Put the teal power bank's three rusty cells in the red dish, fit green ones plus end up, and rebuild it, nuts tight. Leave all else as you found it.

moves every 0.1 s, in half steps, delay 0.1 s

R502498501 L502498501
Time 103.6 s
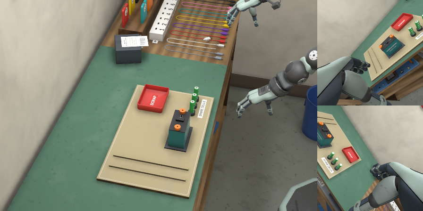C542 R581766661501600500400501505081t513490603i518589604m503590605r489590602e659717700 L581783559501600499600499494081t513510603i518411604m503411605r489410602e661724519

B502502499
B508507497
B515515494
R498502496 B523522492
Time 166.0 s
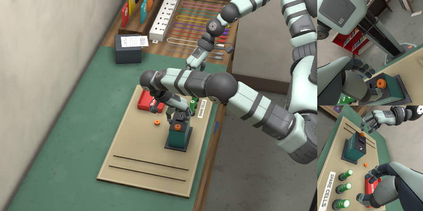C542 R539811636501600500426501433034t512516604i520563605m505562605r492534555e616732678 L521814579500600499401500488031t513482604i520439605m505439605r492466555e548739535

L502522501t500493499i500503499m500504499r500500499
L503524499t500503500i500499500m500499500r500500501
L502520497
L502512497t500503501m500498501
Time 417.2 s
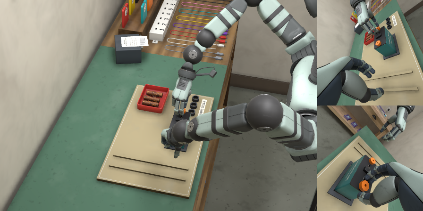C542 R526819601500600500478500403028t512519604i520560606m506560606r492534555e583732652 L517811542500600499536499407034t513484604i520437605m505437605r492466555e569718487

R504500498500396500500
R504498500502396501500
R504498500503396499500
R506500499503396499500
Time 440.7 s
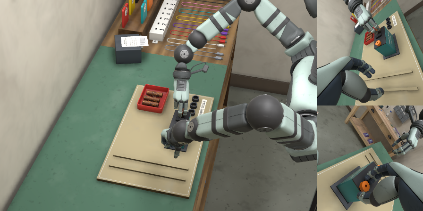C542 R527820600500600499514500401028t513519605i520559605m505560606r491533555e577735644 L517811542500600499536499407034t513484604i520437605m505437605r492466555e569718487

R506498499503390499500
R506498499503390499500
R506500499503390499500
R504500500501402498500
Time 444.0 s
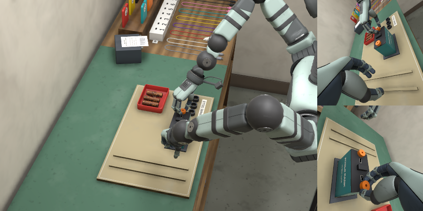C542 R527821601501600500410500456015t512526604i520554605m506553605r491536547e588722645 L516811542500600499536499407034t513484604i520437605m505437605r492466555e569718487

R503498499499568502500t504512496m499493497
R503498499499568502500
R503498499500568500500
R503498499500568500500
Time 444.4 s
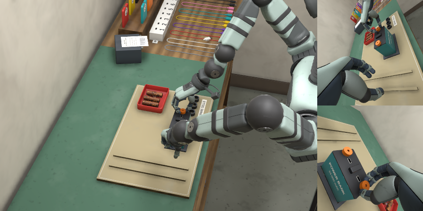C542 R527821601500600500400500504014t512526604i520554605m505552604r491536547e586718629 L517811542500600499536499407034t513484604i520437605m505437605r492466555e569718487

R504498498498570499500
R504498498497554501500
R503498499499528502500
R503498499500508500500
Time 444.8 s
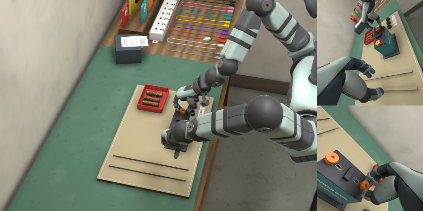C542 R527821601499600500409499540014t511526604i520554605m505552604r491536547e584718617 L516811542500600499536499407034t513484604i520437605m505437605r492466555e569718487

Rt506513497i498492498
hold
Rt503506499i499496499m500497499
Rt500500499i501500500m500499500
Ri500501500m500501500
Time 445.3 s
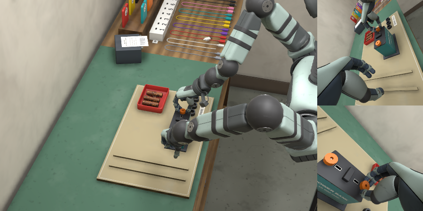C542 R527821601500600500409500541016t510525604i520554605m505553605r491536547e584718617 L516811542500600499536499407034t513484604i520437605m505437605r492466555e569718487

Rt501499500
Ri500501500
R503500502t501499500i500501499m500501499
Rt501495500i500505500m500505500
Rt501493500i500507500m500509500r500499504
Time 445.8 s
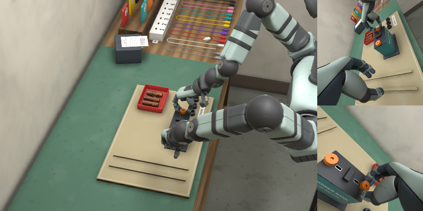C542 R527821601500600500409500541021t511523604i520557605m505556604r491536547e584719617 L517811542500600499536500407034t513484604i520437605m505437605r492466555e569718487

Rt501493500r500498505
Ri500503500m500504500r500498506
Rr500499504
Rr500500503
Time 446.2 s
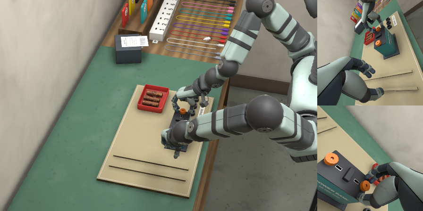C542 R527821601500600500409500541034t512517604i520563605m505563605r491534553e584719617 L517811542500600499536500407034t513484604i520437605m505437605r492466555e569718487

Rr500500502
Rm501500500
R502490501
R502478501
R506468506500498500500
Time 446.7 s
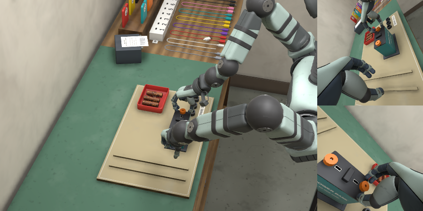C542 R527818601500600500409500541034t512516604i520563605m506563605r491534555e585717617 L516811542500600499536499407034t513484604i520437605m505437605r492466555e569718487

R509462515500494500500
R512468526500484500500
R513482536500468500500
R519492552500450500500
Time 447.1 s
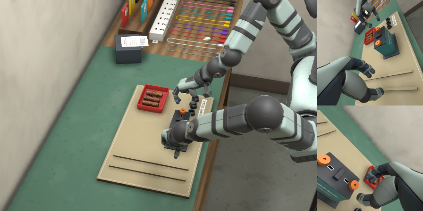C542 R530813607500600500403500524034t512516604i520563605m506563605r491534555e591713626 L517811542500600500536500407034t513484604i520437605m505437605r492466555e569718487

R525496573500434500500e545512649
R529498585501426498500
R532498589501422498500
R532498584500422500500
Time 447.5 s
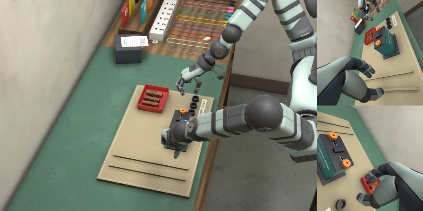C542 R534812622501600500403501477034t512516604i520563605m506563605r491534555e604718658 L516811542500600499536499407034t513484604i520437605m505437605r492466555e569718487

R529498578500426500500
R525498565502438501500
R516498546502458501500
R510498525503476499500
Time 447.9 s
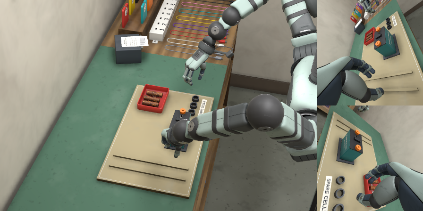C542 R539812636500600499422500437034t512516604i520563605m506563605r491534555e614726672 L517811542500600499536499407034t513484604i520437605m505437605r492466555e569718487

L501500498
R503498499500498500500
hold
R502498501500500500500
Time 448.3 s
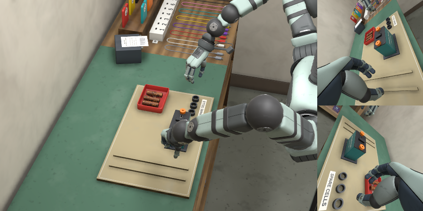C542 R540812637501600500425500434034t512516604i520563605m506563605r491534555e615726673 L516811542500600499536499407034t513484604i520437605m505437605r492466555e569719487

hold
hold
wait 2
R499498497
hold
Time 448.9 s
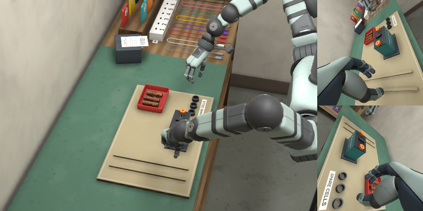C542 R539811637501600500425500434034t512516604i520563605m506563605r491534555e615726673 L517811542500600499536499407034t513484604i520437605m505437605r492466555e569718487

hold
hold
hold
hold
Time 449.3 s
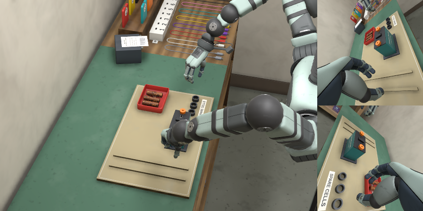C542 R539811637501600500425500434034t512516604i520563605m506563605r491534555e614726673 L517811542500600499536499407034t513484604i520437605m505437605r492466555e569718487

hold
hold
hold
hold
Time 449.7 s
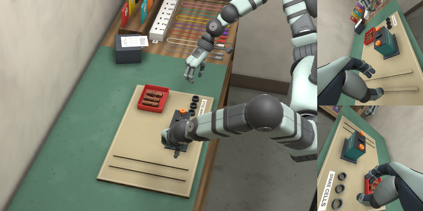C542 R539811637501600500425500434034t512516604i520563605m506563605r491534555e614726673 L517811542500600499536499407034t513484604i520437605m505437605r492466555e569718487

done
